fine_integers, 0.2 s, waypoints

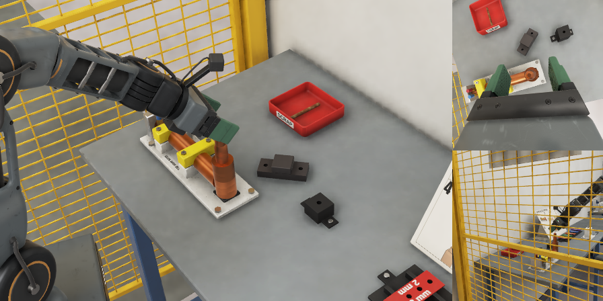R 449 246 194, 70 10 -71, 14 -99 1, 70. Base. Camera 258 -703 956, 15 74 -65, 95 -28 -9
44919,24561,19404,-28524,-2109,-11819,7002,0,0,0

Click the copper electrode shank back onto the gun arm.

43879,24422,23377,-28541,-2131,-11800,7002,0,0,0
